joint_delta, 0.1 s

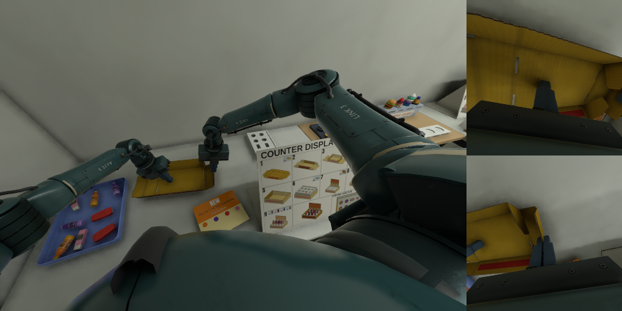R joints 89 26 -119 82 -83 56 -110, 504 -122 56, 2 10 -100, -28 -95 -10, 1. L joints 67 13 -88 47 -84 66 12, 559 63 15, -8 -33 -94, -27 -90 33, 0. Torso joints 446. Base. Head -24 47. Camera 100 -33 573, 62 -28 -73, -41 -91 0

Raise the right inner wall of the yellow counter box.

R522454489471524543510502 L494495499489500496494500 T496 B500500500 E501500
